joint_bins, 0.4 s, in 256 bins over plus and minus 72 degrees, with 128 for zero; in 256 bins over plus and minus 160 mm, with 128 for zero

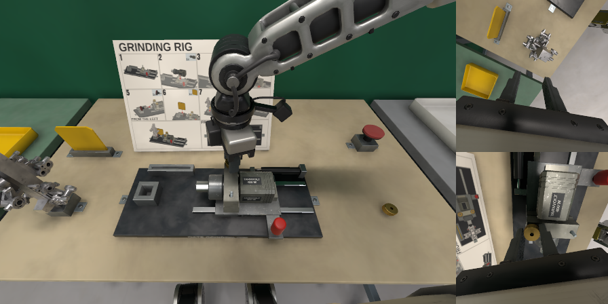R joints 121 16 -122 112 -68 60 161, 358 -37 118, 0 0 -100, -98 -19 0, 27. L joints -1 131 4 100 -49 85 -70, 359 410 299, 0 0 -100, -98 -18 0, 40. Torso joints 370. Base. Head -5 50. Camera 117 -7 439, 64 -6 -77, -9 -100 0

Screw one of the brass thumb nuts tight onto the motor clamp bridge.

128 128 128 128 128 129 127 92 128 128 128 128 128 128 128 93 128 128 128 128 128 128
